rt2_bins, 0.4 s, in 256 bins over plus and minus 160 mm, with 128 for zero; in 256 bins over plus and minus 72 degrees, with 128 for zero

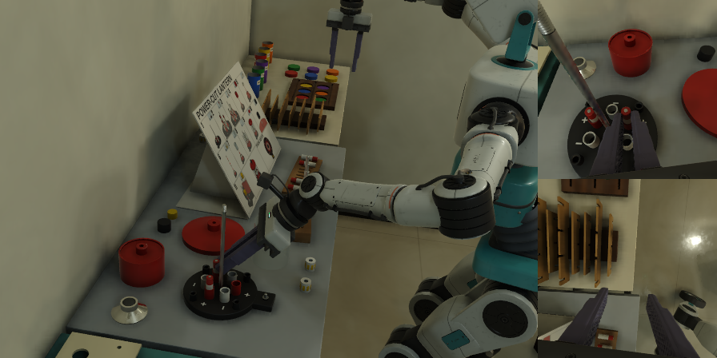R 590 -303 239, 0 0 -100, -96 -27 0, 58. L 455 557 60, 60 31 -73, 48 -88 2, 12. Base. Camera -83 1420 819, 41 -78 -48, -87 -50 7

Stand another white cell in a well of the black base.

0 128 128 128 128 128 128 139 128 128 127 128 128 128 200 128 128 128
